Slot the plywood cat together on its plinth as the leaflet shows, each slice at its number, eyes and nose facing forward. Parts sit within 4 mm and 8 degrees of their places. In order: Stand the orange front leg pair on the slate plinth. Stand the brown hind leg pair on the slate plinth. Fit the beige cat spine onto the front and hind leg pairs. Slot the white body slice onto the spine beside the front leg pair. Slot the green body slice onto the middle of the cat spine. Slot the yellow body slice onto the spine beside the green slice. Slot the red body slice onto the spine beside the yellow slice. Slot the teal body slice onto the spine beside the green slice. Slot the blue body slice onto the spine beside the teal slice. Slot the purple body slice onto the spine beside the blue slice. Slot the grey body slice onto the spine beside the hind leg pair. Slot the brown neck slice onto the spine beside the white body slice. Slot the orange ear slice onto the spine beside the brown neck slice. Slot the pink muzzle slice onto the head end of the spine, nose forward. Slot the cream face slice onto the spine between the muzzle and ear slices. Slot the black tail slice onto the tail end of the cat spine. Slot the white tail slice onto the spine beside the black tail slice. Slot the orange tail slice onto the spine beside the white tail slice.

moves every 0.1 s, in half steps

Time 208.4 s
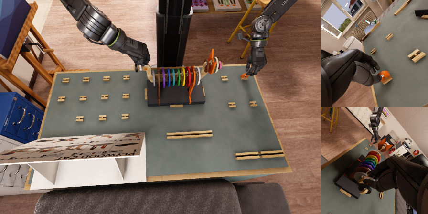C563 R484619355506600500600494506003t512531604i520547605m505547605r492536547l482535543e419574413 L607663380501599490494510599010t513472604i520450606m505449605r491466555l482467550e647569442

R501498503t500498500i500502500m500502500 L497520501t500495500i500506500m500505500
R501496503t500497500i500502500m500502500 Lt500496500i500506500m500505500
R501486503t500496500i500503500m500503500 L499504504t500501500m500505500
R499474504i500503500m500503500r500500501l500500501 Lt500496498i499504498m500502498
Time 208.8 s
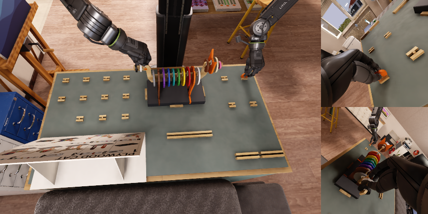C563 R484619355506600500600494506009t512528604i520549605m505549605r492536547l482535543e419574413 L607666379501599490494510599003t513470605i521455607m505454606r491466555l482467550e646571441

R497468503500504500500t500493500i500508500m500508500l500500502 Lt501489496i498505497m500503497r500500499l501500499
R494466504500508500500t500491500i500510500m500510500r500498505l501498503 L501496503t502483494i498505497m500503497r500500497l501500498
R486468507501518503500r500499503l500498504e478476513 L499486502t502485495i498506497m500504498
R473470513501526503500l500499502 L497472501500502500500i498507497l501500498
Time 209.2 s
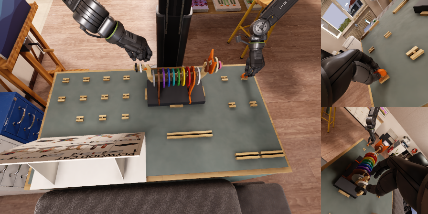C563 R483613355506600500600494501027t512520604i520559605m505559605r492534551l482533546e416571414 L607665380501599490494510599001t513468604i520454606m505454605r491466553l482467548e646570441

R459476516501534503500r500500502l500500501 L491454501500508500500i498508497m500506497r500500498l501500498
R449482521502538501500l500500501 L481438499500514500500t502488496r500500498
R442488522501540503500 L467420496500522500500r500500498l500500498
R439492523501540503500r500500502l500500501 L454408492500528500500
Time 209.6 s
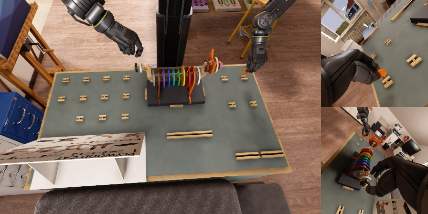C563 R476610357504600499598496481030t512518604i520560605m505560605r492534553l482533547e408567422 L605657379501600490499510600001t513468604i520454606m506454605r491466551l483467546e648565443

R440496521501542503500l501500501 L442400490500534500500r500500498l500500498
R442498522501542503500r500500502l501500502 L433398489500536500500
R442500522501542503500 L432398488500536500500
R442500522501540503500 L430396487499536502500r500499498l500499499
